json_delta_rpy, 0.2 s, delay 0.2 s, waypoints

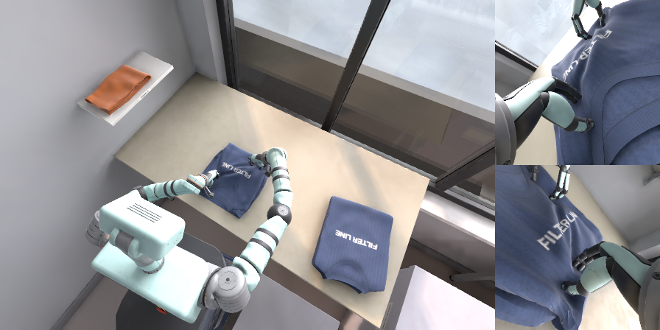R 635 -76 20, 0 2 -100, 13 99 2, 33, tips 15 15 104, 18 60 105, 4 61 105. L 470 80 18, 3 0 -100, -100 2 -3, 44, tips 13 -11 105, 18 -67 106, 4 -67 105. Base. Camera 109 -308 1151, 40 21 -89, 41 -91 -3

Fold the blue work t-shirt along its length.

{"right": {"position": {"x": 4.5, "y": 6.9, "z": -3.7}, "rotation": {"roll": 0.5, "pitch": -0.1, "yaw": 4.2}, "grip": 0.38, "thumb": {"thumb_x": -1.4, "thumb_y": 2.9, "thumb_z": -0.2}, "index": {"index_x": 0.0, "index_y": 0.2, "index_z": 0.1}, "middle": {"middle_x": 0.0, "middle_y": 0.3, "middle_z": 0.0}}, "left": {"position": {"x": -8.9, "y": -6.9, "z": -3.5}, "rotation": {"roll": -0.1, "pitch": 0.6, "yaw": 4.3}, "grip": 0.53, "thumb": {"thumb_x": 0.7, "thumb_y": -0.5, "thumb_z": 0.1}, "index": {"index_x": 0.0, "index_y": 0.0, "index_z": -1.0}, "middle": {"middle_x": -0.9, "middle_y": 1.7, "middle_z": 0.5}}}
